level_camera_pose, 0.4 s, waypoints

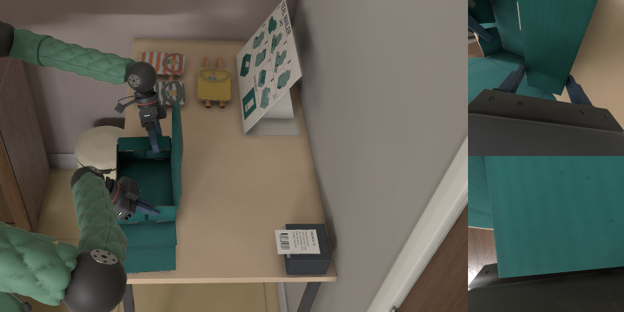R -119 1266 919, 81 58 4, -5 0 100, 2. L -130 1229 1144, 25 86 -44, 2 45 89, 81. Camera 2097, 6 74 67, 100 -8 0
R470816480581558504495500600002 L467807536525586456502545589081

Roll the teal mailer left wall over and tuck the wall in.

R470819480581559505494500600000 L466814534530595496491507599068
